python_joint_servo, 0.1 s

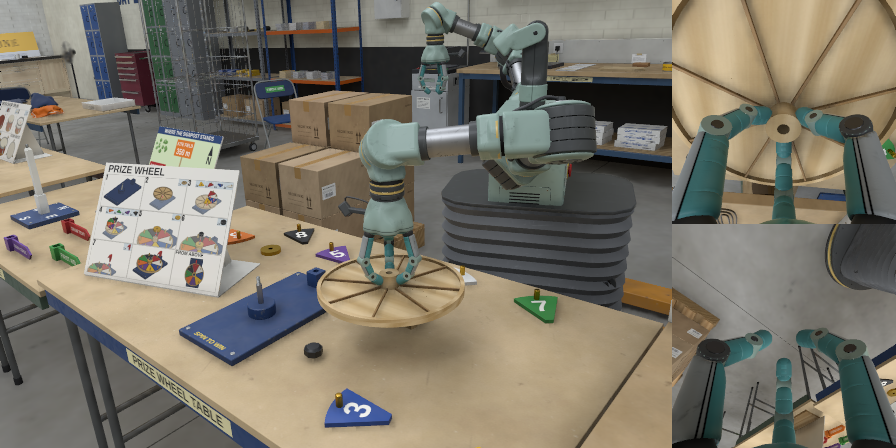R joints 158 61 -134 82 -124 149 53, 384 -487 1130, 0 0 -100, 15 99 0, 30, tips 0 -23 147, 20 12 147, -20 12 147. L joints 46 122 -49 108 -101 102 -110, 203 600 950, 0 0 -100, 32 -95 0, 28, tips 0 22 145, 19 -11 145, -19 -11 145. Torso joints 245. Base. Camera -96 1484 1404, 39 -85 -35, -92 -39 -6
right.servo_j([2.766, 1.058, -2.337, 1.431, -2.170, 2.594, 0.918])
right.gripper.move(0.030)
right.move_thumb(0.000, -0.023, 0.147)
right.move_index(0.020, 0.012, 0.147)
right.move_middle(-0.020, 0.012, 0.147)
left.servo_j([0.799, 2.127, -0.862, 1.891, -1.759, 1.773, -1.912])
left.gripper.move(0.028)
left.move_thumb(0.000, 0.022, 0.145)
left.move_index(0.019, -0.011, 0.145)
left.move_middle(-0.019, -0.011, 0.145)
torso.move(0.245)
base.move(0.000, 0.000, 0.000)

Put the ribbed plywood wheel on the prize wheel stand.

right.servo_j([2.767, 1.059, -2.338, 1.431, -2.170, 2.594, 0.917])
right.gripper.move(0.031)
right.move_index(0.020, 0.011, 0.147)
right.move_middle(-0.020, 0.011, 0.147)
left.servo_j([0.621, 1.998, -0.639, 1.799, -1.812, 1.832, -1.867])
left.gripper.move(0.013)
left.move_thumb(0.000, 0.001, 0.135)
left.move_index(-0.006, 0.005, 0.129)
left.move_middle(0.004, 0.001, 0.131)
